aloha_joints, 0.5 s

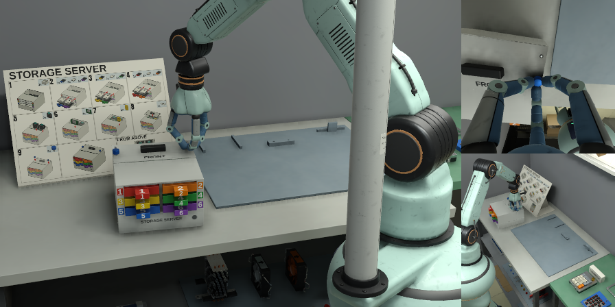R joints -9 33 93 0 50 150, 530 86 142, 0 1 -100, -78 -62 0, 9, tips 0 -15 144, 13 7 145, -7 1 142. Torso joints 317. Base. Camera -541 931 763, 67 -61 -43, -67 -75 2
[-0.152, 0.581, 1.623, 0.002, 0.865, 2.624, 0.06, 0.000, -0.015, 0.144, 0.013, 0.007, 0.145, -0.007, 0.001, 0.142, 0.317, 0.000, 0.000, 0.000]

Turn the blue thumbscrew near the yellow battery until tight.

[-0.143, 0.578, 1.629, -0.008, 0.859, 2.897, 0.00, 0.000, -0.007, 0.140, 0.002, 0.002, 0.138, 0.001, 0.000, 0.137, 0.317, 0.000, 0.000, 0.000]
